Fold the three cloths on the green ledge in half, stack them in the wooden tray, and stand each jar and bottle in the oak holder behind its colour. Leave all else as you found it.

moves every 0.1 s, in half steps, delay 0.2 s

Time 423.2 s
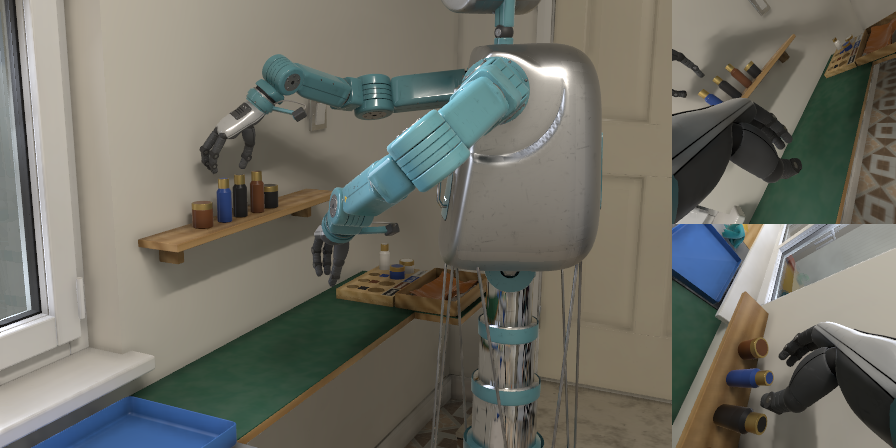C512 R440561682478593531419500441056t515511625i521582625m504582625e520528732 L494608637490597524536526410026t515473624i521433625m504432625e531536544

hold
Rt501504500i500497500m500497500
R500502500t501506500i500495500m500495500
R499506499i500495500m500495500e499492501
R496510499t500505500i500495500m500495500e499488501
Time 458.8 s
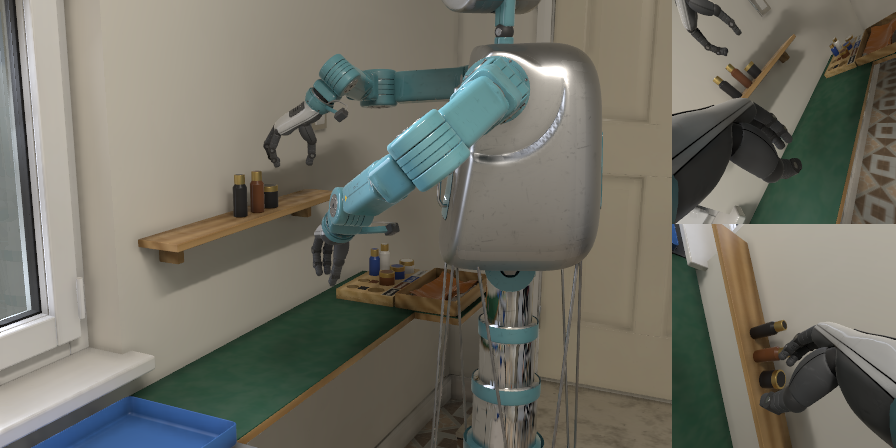C512 R470559703500593537400501498056t515511624i521582625m504582625e524522752 L494608637490597524536526410026t515473624i521433625m504432625e530536544

R442504516
R454512516
R466514515
R479512510
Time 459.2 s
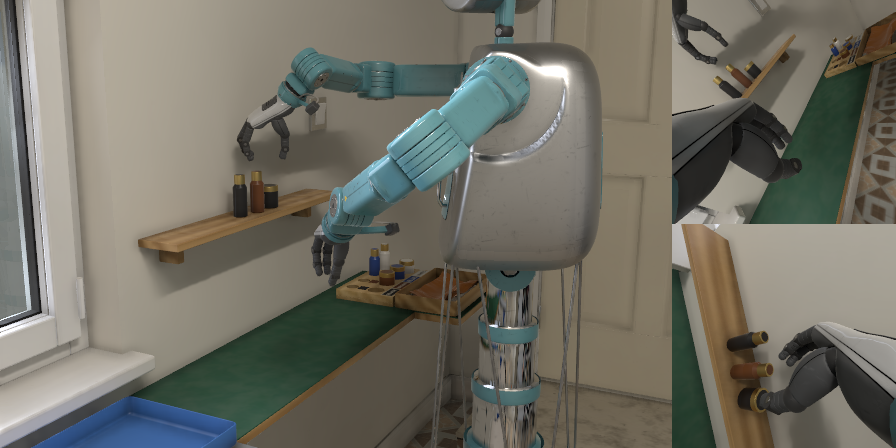C512 R457558706500593537400501498056t515511624i521582625m504582625e523520749 L494608637490597524536526410026t515473624i521433625m504432625e530536544

R490508504
hold
hold
R500500500
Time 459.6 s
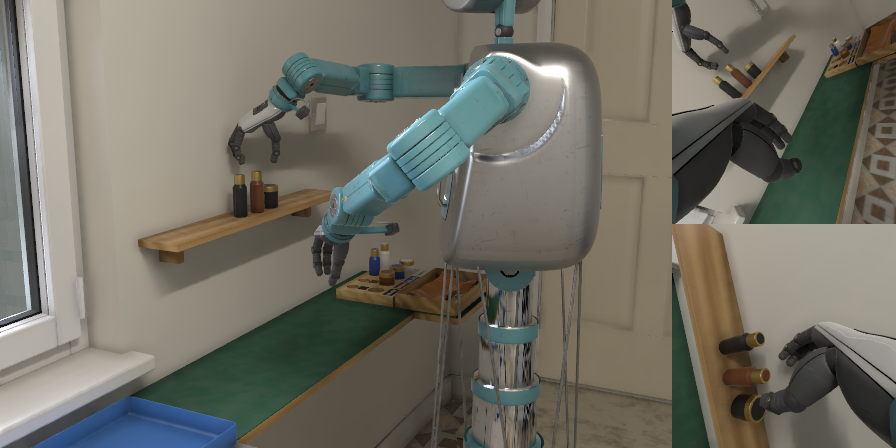C512 R454560707499593537400500498056t515511624i521582625m504582625e523521749 L494608637490597524536526410026t515473624i521433625m504432625e530536544

Rt500503500i500497500m500497500
R500504500t500505500i500495500m500495500
R499506499
R499510499t500505500i500495500m500495500
R499510499t499504500i500496500m500495500
R499512499t499504500
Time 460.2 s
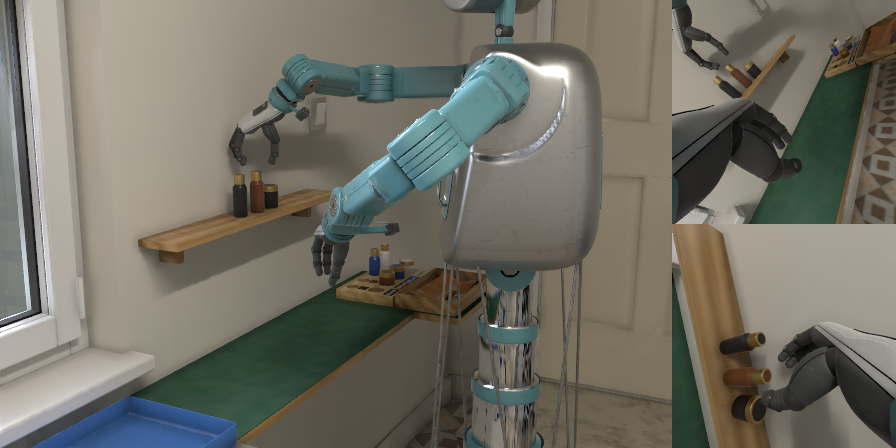C512 R454561707499593537400500498046t516516624i521577625m504577625e523522749 L494608637490597524536526410026t515473624i521433625m504432625e530536544

R499512499503500500500t500503500i500498500m500499500
R497512500t500501500m500499500
R497510500i500501500m500501500
R500512500i500501500m500499500
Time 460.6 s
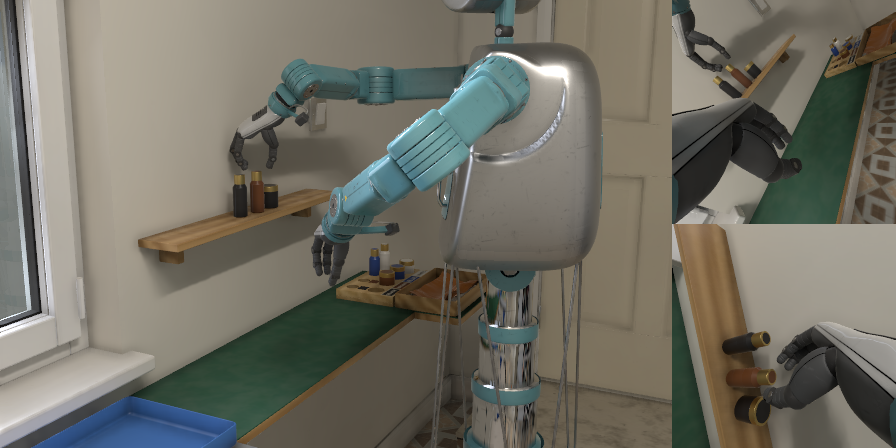C512 R454564707499593538400500498039t515519624i521574625m504574625e523523748 L494608637490597524536526410026t515473624i521433625m504432625e530536544

R500512500i500500501
R499512501i500499500
R497512500i500499500
R499512499m500501500
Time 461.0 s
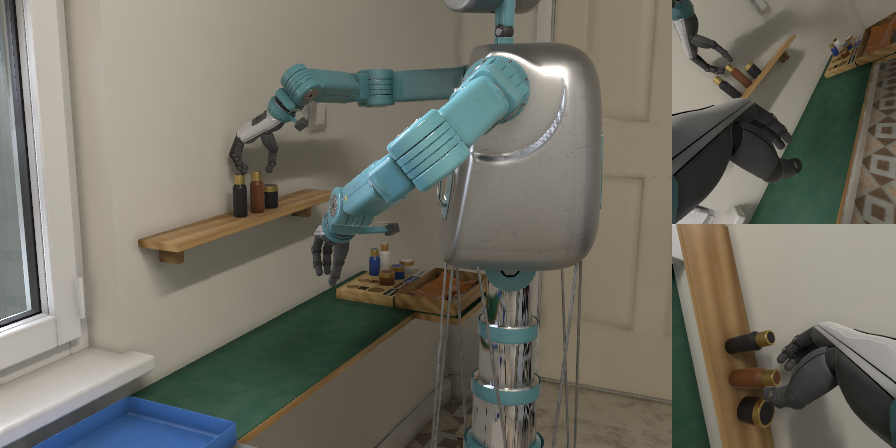C512 R454566707499593538400500498039t515519624i521574626m504573625e523524748 L494608637490597524536526410026t515473624i521433625m504432625e530536544

R500510500
R499510501
R499510501
R500508500
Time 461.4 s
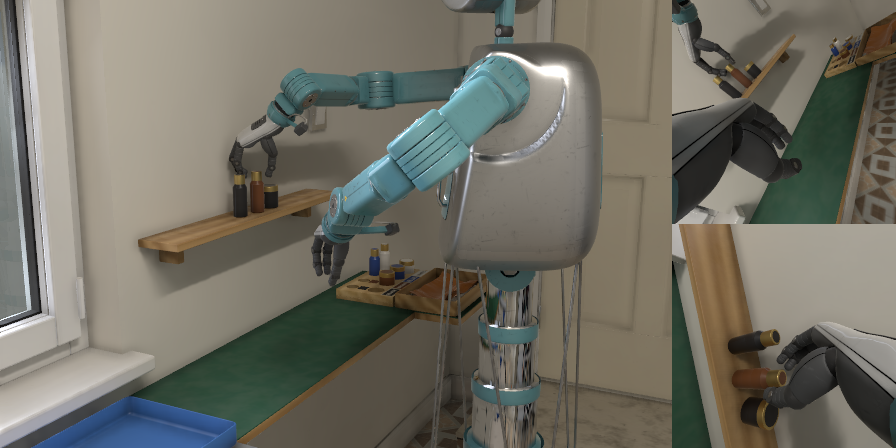C512 R453569707499593538400500498040t515519624i521573625m504574625e523526748 L494608637490597524536526410026t515473624i521433625m504432625e530536544

hold
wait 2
Rt500505500i500495500m500495500
hold
Rt500505500i500495500m500495500
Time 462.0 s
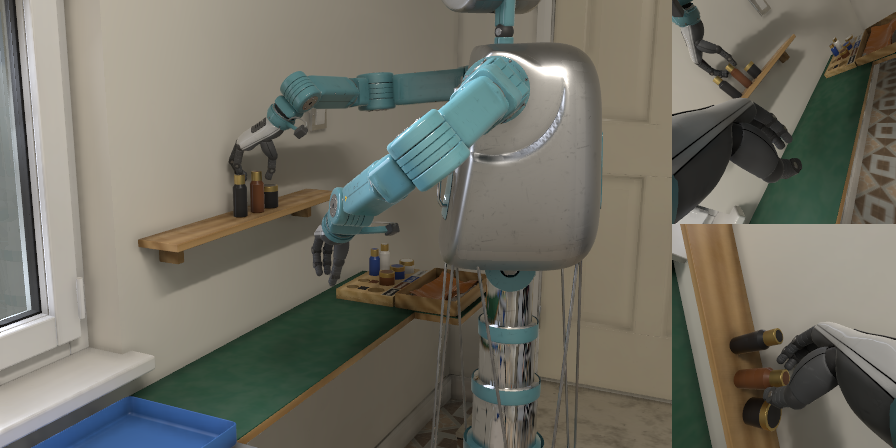C512 R453570707499593538400500498039t515519624i521573625m504574625e523526748 L494608637490597524536526410026t515473624i521433625m504432625e530536544

Rt500505500i500495500m500495500
Rt500504500i500495500m500495500
Rt500505500i500495500m500495500
Rt500505500i500495500m500495500
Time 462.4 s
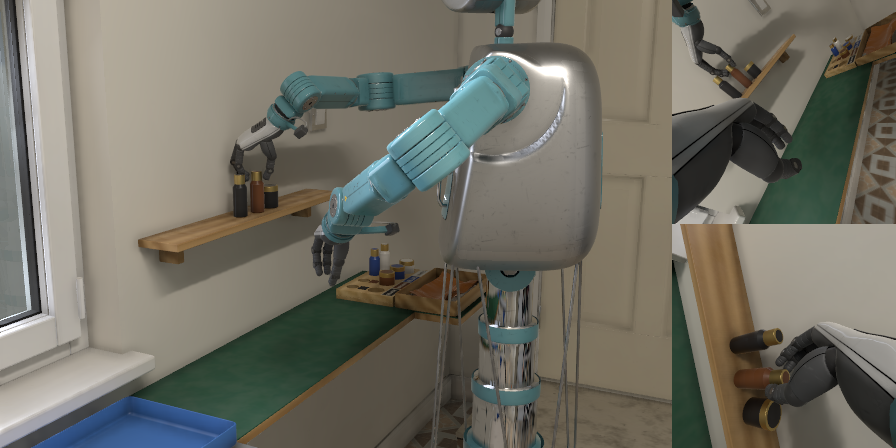C512 R453570707499593538400500498027t515525625i521567625m504568625e523526748 L494608637490597524536526410026t515473624i521433625m504432625e530536544

Rt500505500i500495500m500495500
Rt500500499i500495500m500498500
Rt500503499i500498499
Rt500508498i500496499m500498499
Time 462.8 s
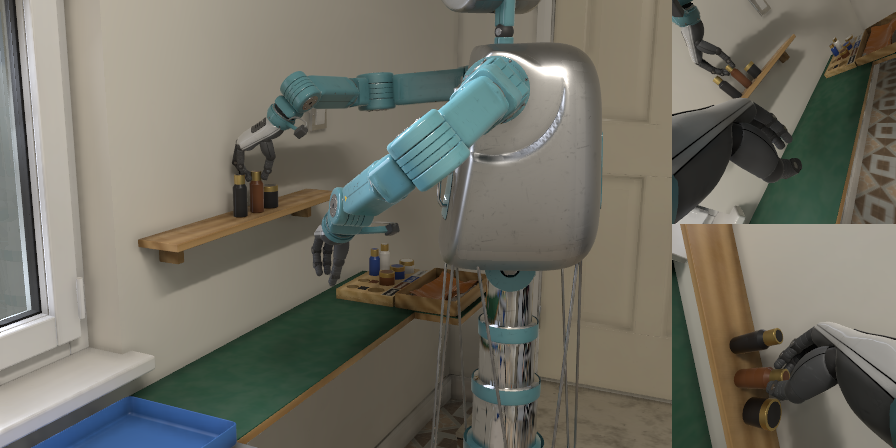C512 R453570707499593538400500498019t515529625i521562626m504563626e523526748 L494608637490597524536526410026t515473624i521433625m504432625e530536544

Rt501514496i499495497m500497498
Rt501511497i499495498
Ri499494498m500496498
hold
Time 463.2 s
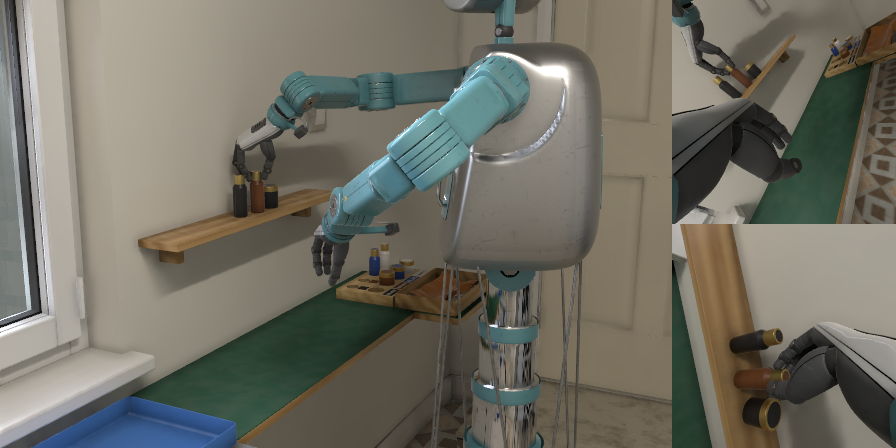C512 R453570707499593538400500498017t515530624i521561625m504563625e523526748 L494608637490597524536526410026t515473624i521433625m504432625e530536544

hold
hold
hold
R501490501499498501500
R503480503497498503500
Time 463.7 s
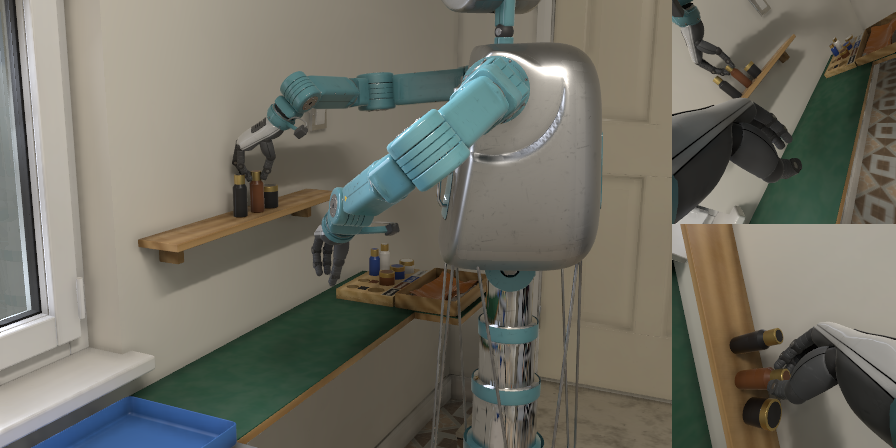C512 R453570707499593538400500498017t515530624i521561625m504563625e523526748 L494608637490597524536526410026t515473624i521433625m504432625e530536544

R513474501497500503500
R524472498496500501500e505484518
R541478490e506486520
R555490481t500510498i500493498e506492517
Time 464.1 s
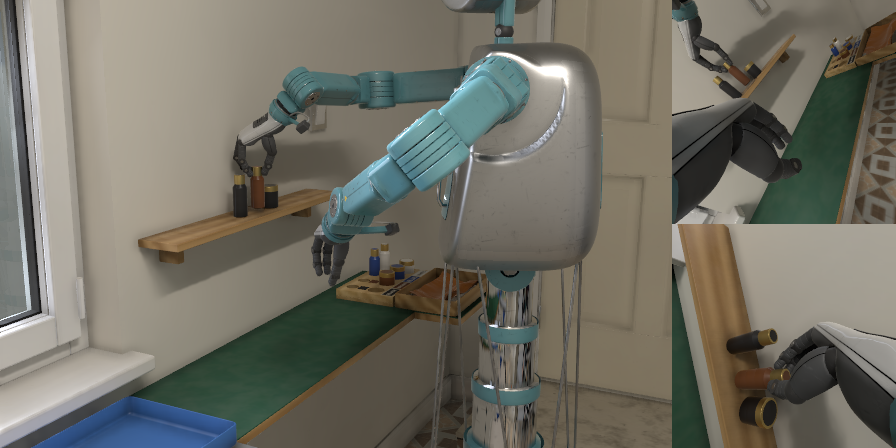C512 R455566707498593536400498497017t515530624i521561625m504563625e524524751 L494608637490597524536526410026t515473624i521433625m504432625e530536544

R569502478t500512497i500492497m501495498e506504514
R578510480t500513496i500491497e507514515
R579522485t501513496e507520513
R576534490e509522514
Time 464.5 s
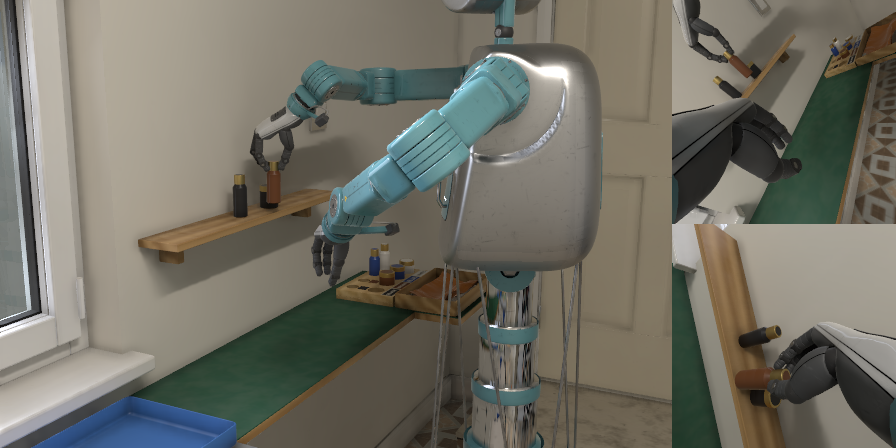C512 R468564704497594535400498497016t515530624i521560625m504563625e525525754 L494608637490597524536526410026t515473624i521433625m504432625e530536544

R568546505i499492498
R558556523501502499500
R549560539501504499500t501509498i499495499m500496499
R540560548500504500500
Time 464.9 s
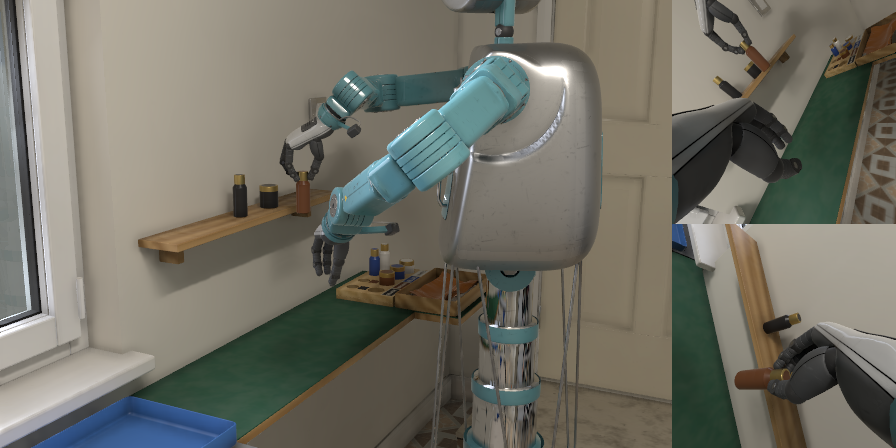C512 R483572703497593535400498497016t515530624i521560625m504563625e528531759 L494608637490597524536526410026t515473624i521433625m504432625e530536544

R536558552500504500500
R535556553499504499500i500494498
R536556555500506497500e540518548
R538554556501506499500
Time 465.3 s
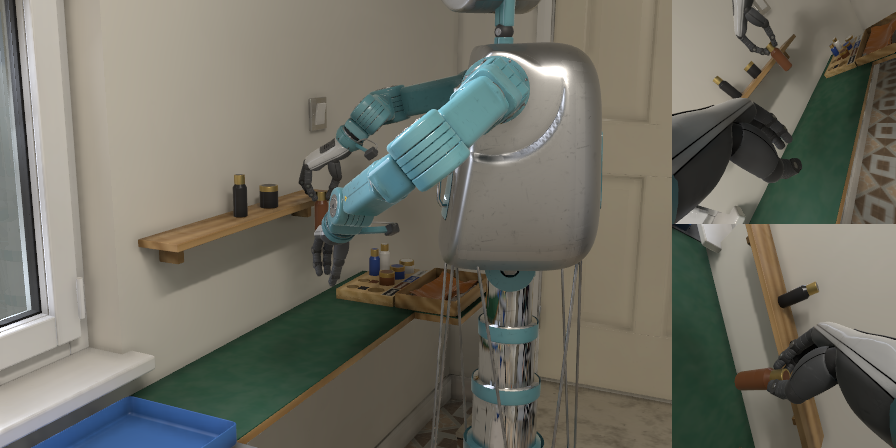C512 R492585714498593536400498500017t515530624i521561626m504563625e536538769 L494608637490597524536526410026t515473624i521433625m504432625e530536544

R538550559500506500500
R539550560500506500500
R539548560500508500500
R539546560500510500500
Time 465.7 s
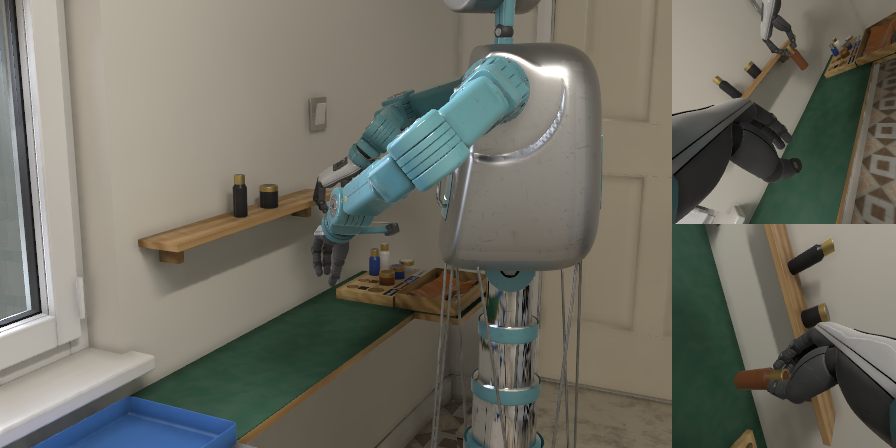C512 R500596726500594535400498504017t515530624i522560625m504563625e547541779 L494608637490597524536526410026t515473624i521433625m504432625e530536544

R538544562500512500500e553504537
R538544565500510500500e554498536
R535542567500510500500
R532540570501512499500
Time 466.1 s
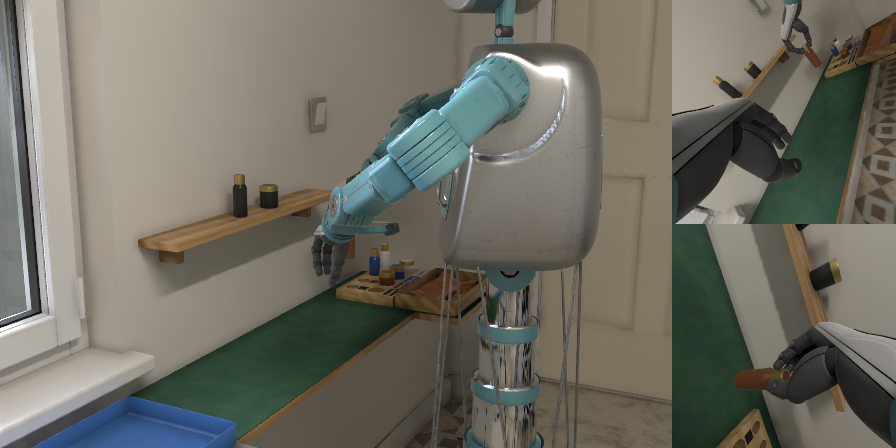C512 R508606739502594535401498512017t515530624i522560625m504563625e558543787 L494608637490597524536526410026t515473624i521433625m504432625e530536544

R529538573501514499500
R527534573500512500500
R521530576500512500500
R517528580500512500500e546482519
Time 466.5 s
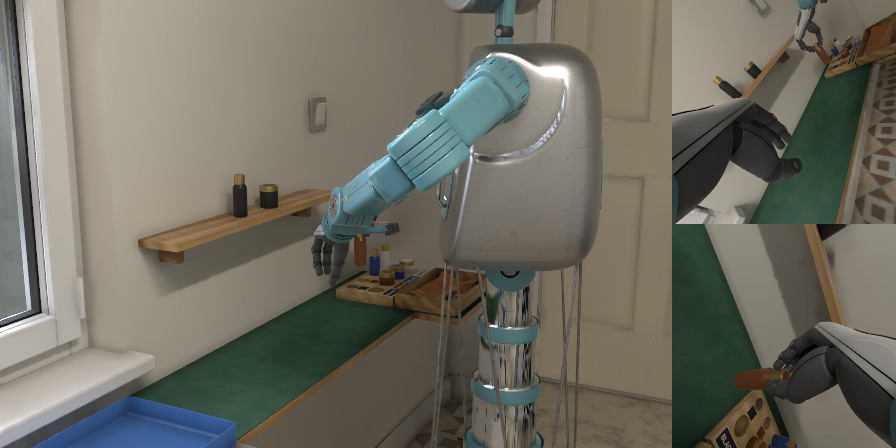C512 R515615754506593535402499520017t515530624i522560625m504563625e571542793 L494608637490597524536526410026t515473624i521433625m504432625e531536544

R510522582500512500500e540478516
R503516583500512500500e537480514
R498514585500512500500e531484511
R496514585500512500500e523486508
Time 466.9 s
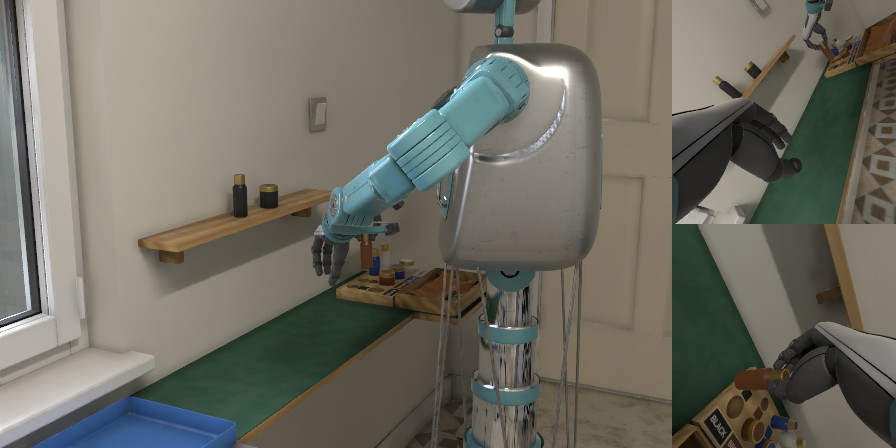C512 R518620772509593534404499529017t515530624i522560625m504563625e580538797 L494608637490597524536526410026t515473624i521433625m504432625e530536544

R493514585500514500500
R493516585501514501500
R497520583501512501500t502511497i499493498m500495498
R500526581500512500500t502513497
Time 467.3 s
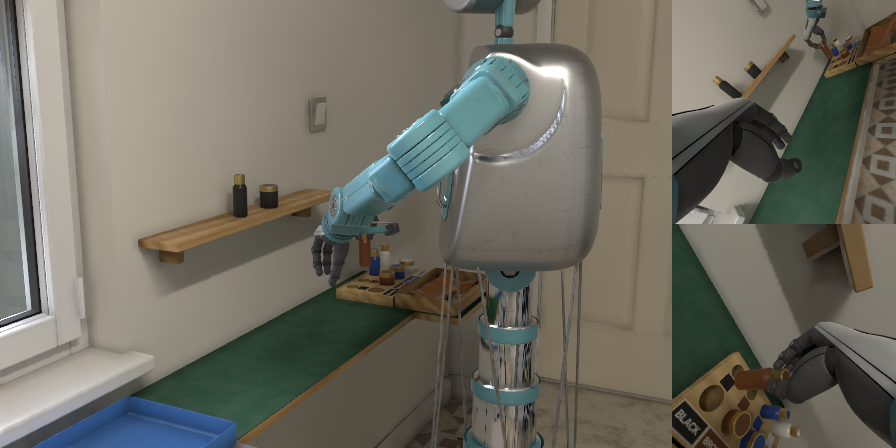C512 R517623790513593533408499538017t515530624i522560625m504563625e584536798 L494608637490597524536526410026t515473624i521433625m504432625e531536544

R500532569500510500500t502513496i499492497m500494498
R501536554500510500500
R502538535
R503538520
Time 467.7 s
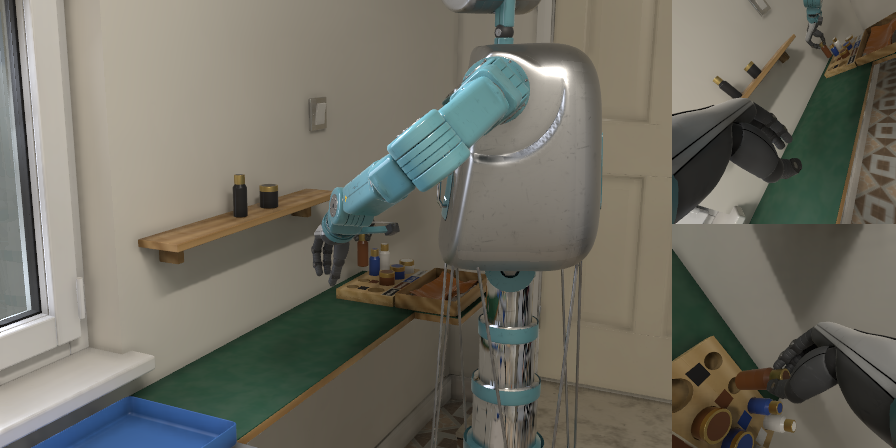C512 R517630806515593532411499546016t516530624i521560625m504562625e584538798 L494608637490597524536526410026t515473624i521433625m504432625e531536544

R502532507
R503524503t500509498i499495498m501496498e487508496
R500512500
hold
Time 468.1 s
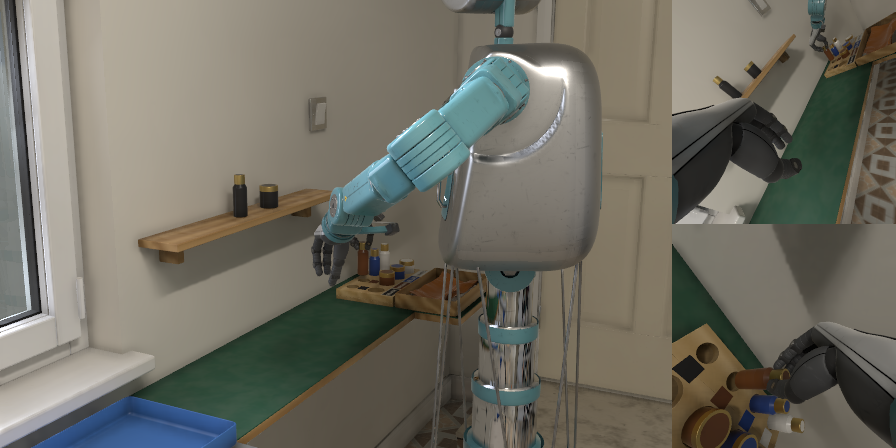C512 R517637810516593532412499547016t516530624i521560625m504562625e581541797 L494608637490597524536526410026t515473624i521433625m504432625e530536544

Rm500497499
hold
hold
R503502500499500499500
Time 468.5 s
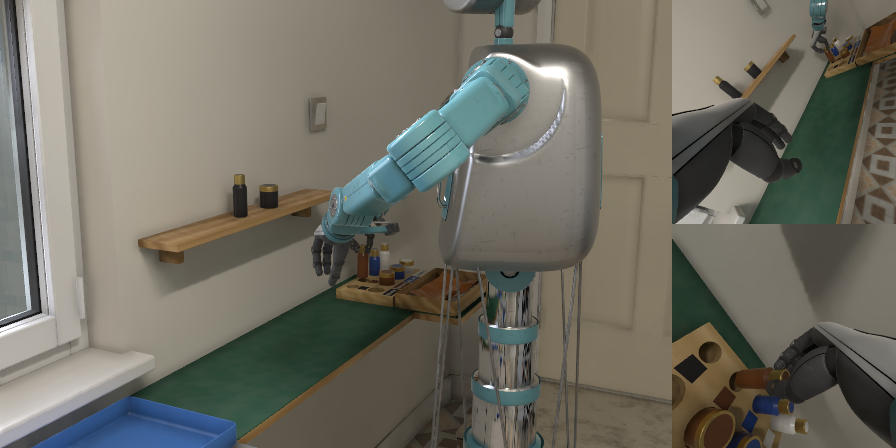C512 R517638810516593532412499547017t516530624i521561625m504562625e581541797 L494608637490597524536526410026t515473624i521433625m504432625e531536544

R503502500497500497500
R501502501496500496500
R501502501
R501504501499500499500
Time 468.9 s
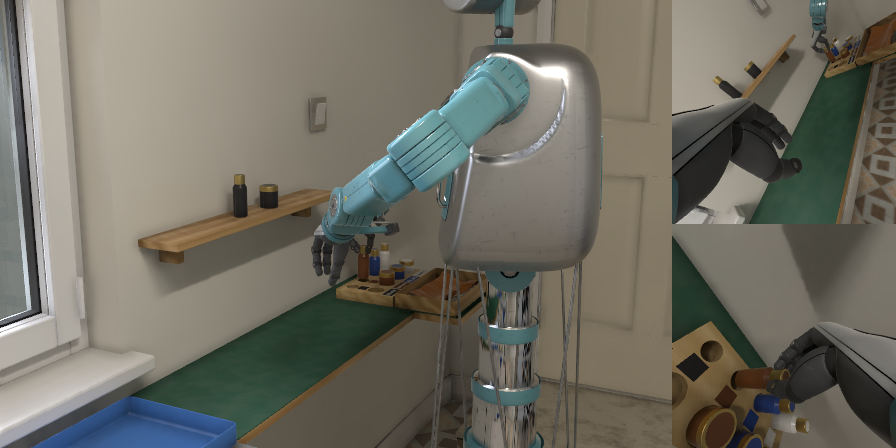C512 R518638810517594531412501547017t516530624i521561625m504562625e581541797 L494608637490597524536526410026t515473624i521433625m504432625e531536544

R500506500
R500508500
R501508499
R500508500t499509498
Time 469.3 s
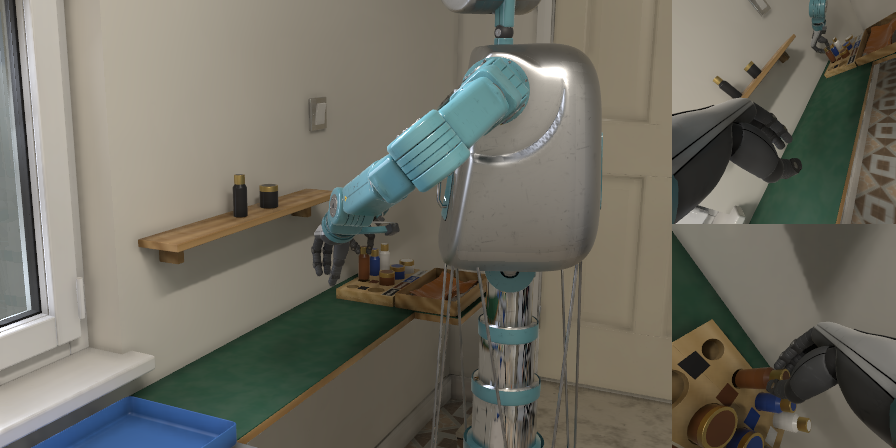C512 R518639810518594530412502547017t516530624i521561625m504562625e580541797 L494608637490597524536526410026t515473624i521433625m504432625e531536544

R499508499
R499510499
R500512500
R500512500
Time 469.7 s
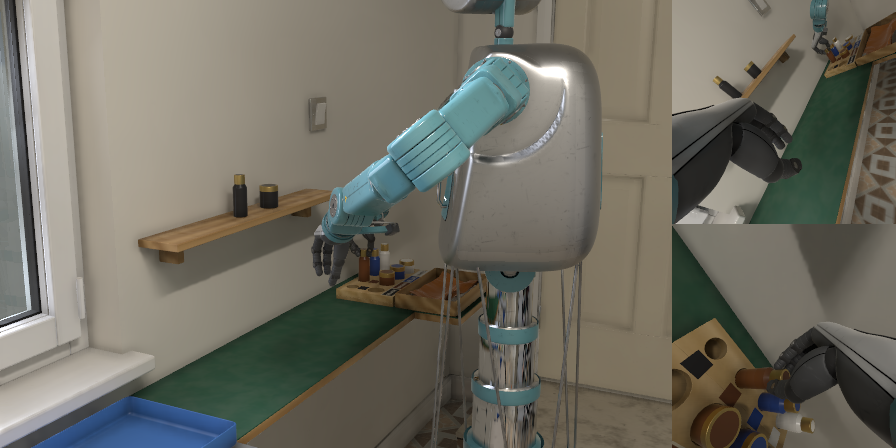C512 R518641810518594530412502547017t515530625i521561625m504562625e580542796 L494608637490597524536526410026t515473624i521433625m504432625e531536544

R500510500
R500510500
R500508500
R500506500
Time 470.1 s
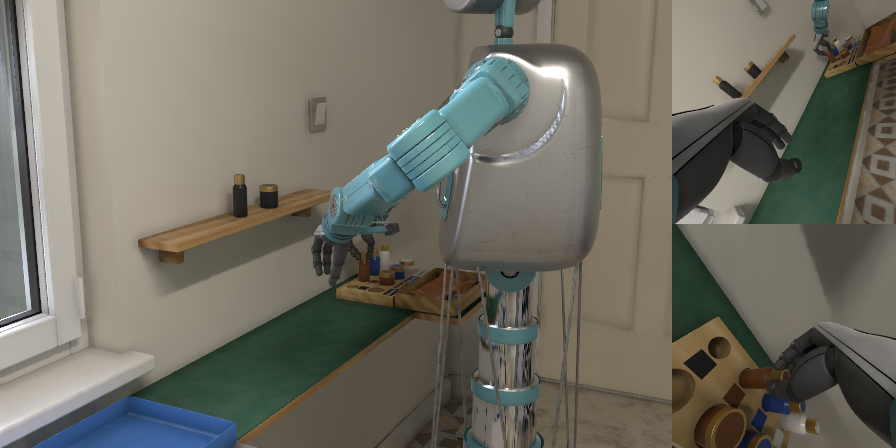C512 R518644810518594530412502547017t515530625i521561625m504562625e579544795 L494608637490597524536526410026t515473624i521433625m504432625e531536544

R500506500
R500506500t500510497m500496498
R500500500t500512496i500494498m500495498
hold
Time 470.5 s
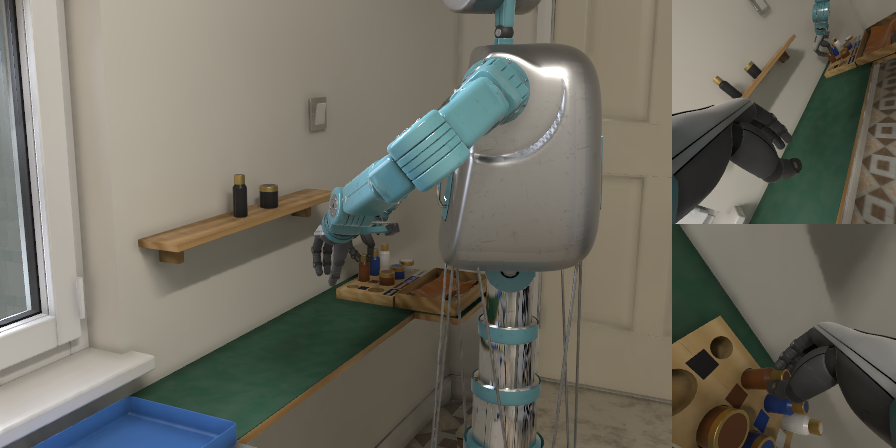C512 R518645810518594530412502547017t515530625i521560625m504562625e578545795 L494608637490597524536526410026t515473624i521433625m504432625e531536544

hold
hold
Rt501512497
hold
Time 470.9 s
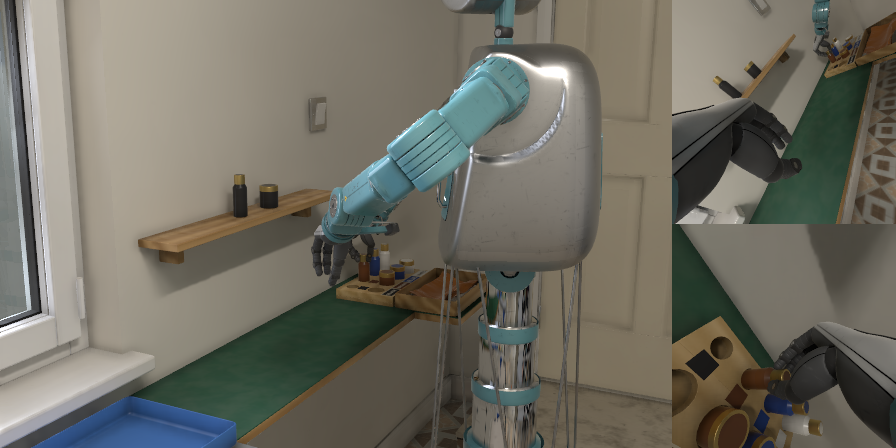C512 R518645810518594530412502547016t515530624i521560625m504562625e579544795 L494608637490597524536526410026t515473624i521433625m504432625e530536544

Rt500508498i500496499m500497499
Rt500502500i500499500m500499500
Rt500499500i500501500m500501500
Rt500499500i500501500m500501500
Rt500498500i500502500m500502500
Rt500498500i500503500m500503500
Rt500494500i500508500m500507500
Rt500493500i500509500m500508500
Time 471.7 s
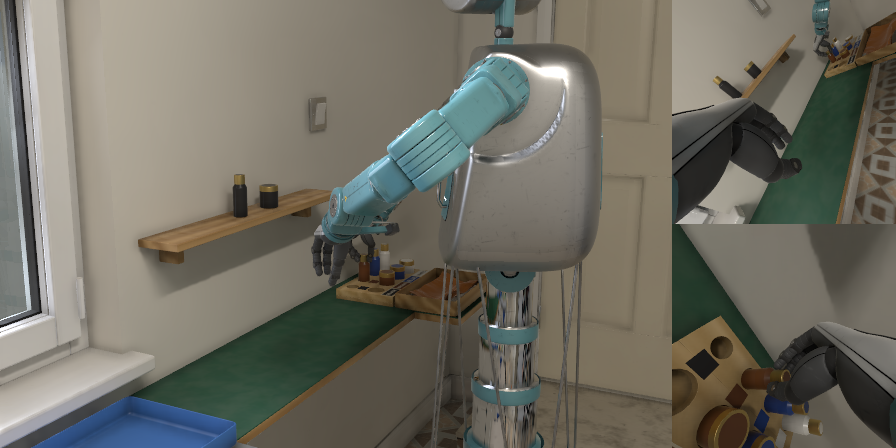C512 R518645810518594530412502547022t515527624i521563625m503565625e579544795 L494608637490597524536526410026t515473624i521433625m504432625e531536544

Rt500495500i500508500
Rm501503500
Rt501499500
hold
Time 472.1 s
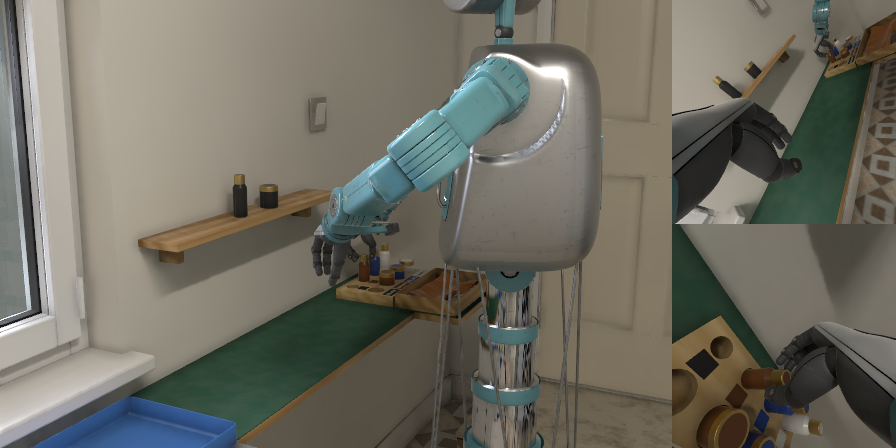C512 R518645810518594530412502547036t514521624i521572625m504572625e579544795 L494608637490597524536526410026t515473624i521433625m504432625e531536544

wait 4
R501490501t500497500i500503500m500504500
R501480501t500491500i500509500m500509500
R500468500t500490500i500510500m500510500
R499460496
